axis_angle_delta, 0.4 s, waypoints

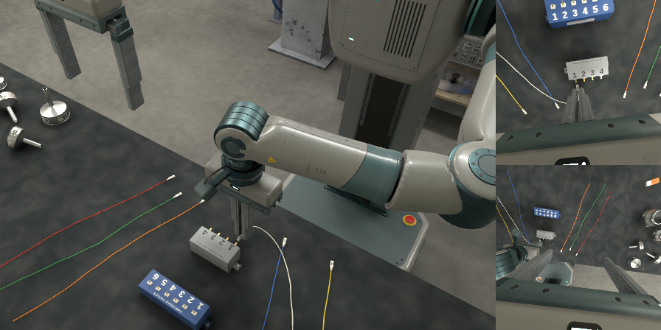R 672 -264 1147, 0 0 -100, 0 -100 0, 128. L 613 -41 856, 0 0 -100, 0 -100 0, 5. Camera 1011 233 1566, -56 -38 -74, -55 83 0

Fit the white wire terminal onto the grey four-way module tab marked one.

right position: 0.0 0.0 0.0; rotation: -0.67 -0.74 -0.03 0.1
left position: 0.7 0.1 0.1; gripper: 0.0
